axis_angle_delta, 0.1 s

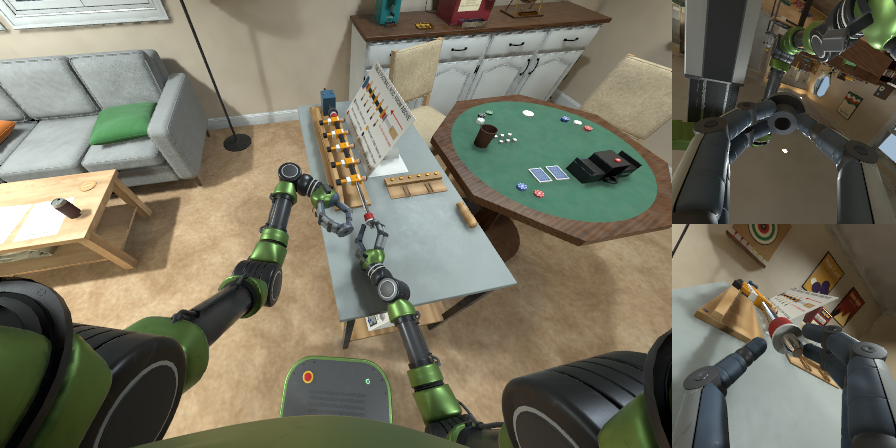R 578 -82 859, 98 6 20, -10 -73 68, 35, tips 0 -26 146, 12 26 147, -12 26 147. L 492 12 980, -86 -51 0, 49 -83 -27, 21, tips 0 20 145, 12 -16 146, -12 -20 146. Base. Camera 106 5 1543, 57 4 -82, 6 -100 0

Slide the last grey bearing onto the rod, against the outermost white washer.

right position: -1.7 -0.4 0.0; gripper: 3.6; thumb: 0.0 0.0 0.0; index: 0.0 0.1 0.0; middle: 0.0 0.0 0.0
left position: -0.3 -0.8 -0.1; rotation: 0.37 0.47 -0.80 1.3; gripper: 0.6; thumb: 0.0 -0.8 -0.3; index: 0.0 0.5 -0.2; middle: 0.0 0.7 -0.2
base: 0.0 0.0 0.0
